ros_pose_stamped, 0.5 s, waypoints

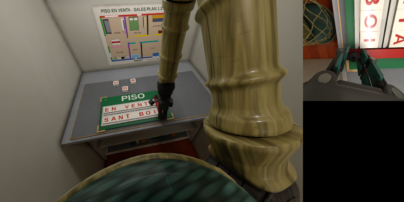R 482 -277 51, 0 0 -100, 85 -52 0, 33. Head -25 48. Camera 122 -34 651, 61 -28 -74, -42 -91 0
pose: {position: {x: 0.4820, y: -0.2772, z: 0.0512}, orientation: {x: 0.873, y: 0.488, z: 0.000, w: 0.001}}
gripper: {position: 0.0332}
head: {pan: -0.436, tilt: 0.839}

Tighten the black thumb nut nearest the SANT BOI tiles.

pose: {position: {x: 0.4819, y: -0.2781, z: 0.0505}, orientation: {x: 0.462, y: 0.887, z: -0.003, w: -0.001}}
